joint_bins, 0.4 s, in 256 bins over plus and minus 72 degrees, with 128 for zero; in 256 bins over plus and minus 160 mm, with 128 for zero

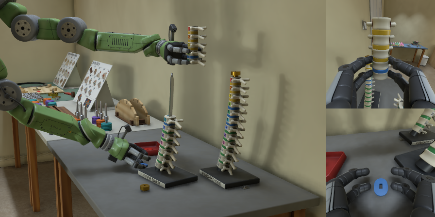R joints -16 -14 23 57 -62 -20 170, 574 -126 19, 87 -3 -50, -4 -100 0, 42, tips 18 -29 131, 18 28 131, -18 29 130, -18 -29 130. L joints -22 42 33 11 102 -59 15, 702 -257 404, 30 -95 -10, -95 -30 0, 29, tips 19 22 146, 18 -23 146, -18 -24 146, -18 23 146. Torso joints 759. Base. Camera 213 -1713 520, 25 95 -19, 97 -26 -1

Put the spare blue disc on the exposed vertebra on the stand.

129 127 129 127 129 130 126 30 128 138 128 128 116 128 128 116 128 128 139 128 128 128 128 128 128 128 128 28 128 128 128 128 128 128 128 128 128 128 128 128 128 128 128 128
